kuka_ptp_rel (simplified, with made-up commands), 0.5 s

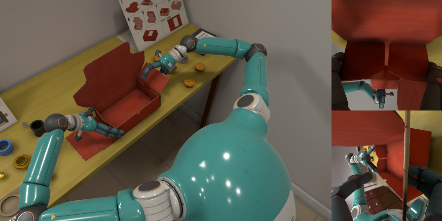R joints 81 85 -40 116 -51 45 -46, 496 -102 129, 16 86 -49, 1 -50 -87, 59, tips 0 -36 134, 12 39 135, -12 41 135. L joints 75 74 -39 107 -60 60 41, 499 109 42, 1 -79 -62, 100 0 1, 126, tips 0 85 139, 12 -85 140, -12 -91 136. Torso joints 364. Base. Camera -80 407 883, 42 -47 -78, -70 -71 5

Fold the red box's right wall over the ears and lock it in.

R: PTP_REL {A1 -8.92, A2 -0.60, A3 3.03, A4 -0.90, A5 7.20, A6 -3.68, A7 -11.09}
R: GRIP(51.3)
R: SET_thumb({thumb_x 0.0, thumb_y 3.2, thumb_z -4.2})
R: SET_index({index_x 0.0, index_y 0.1, index_z 0.0})
R: SET_middle({middle_x 0.0, middle_y -1.5, middle_z -0.4})
L: PTP_REL {A1 -0.20, A2 -0.14, A3 -0.15, A4 -0.03, A5 -0.13, A6 -0.13, A7 -0.09}
L: SET_middle({middle_x 0.0, middle_y 0.9, middle_z 0.3})
SET_torso({t1 1.6})
